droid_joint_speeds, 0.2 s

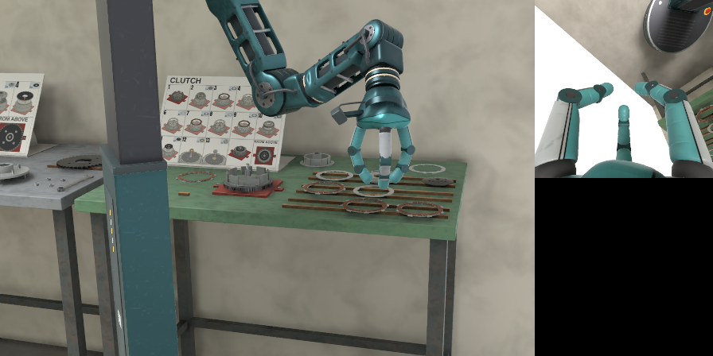R joints 61 25 97 -30 -94 -138, 259 -429 1064, 0 0 -100, 38 92 0, 37, tips 0 -27 152, 23 14 153, -23 14 153. Torso joints 845. Base. Camera -333 -1538 1404, 31 91 -26, 94 -33 -3

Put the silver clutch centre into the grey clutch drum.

[0.00, 0.00, -0.01, 0.00, 0.00, 0.00, 0.75, 0.000, 0.000, 0.000, 0.000, 0.000, 0.000, 0.000, 0.000, 0.000, 0.000, 0.296, 0.009, 0.33]
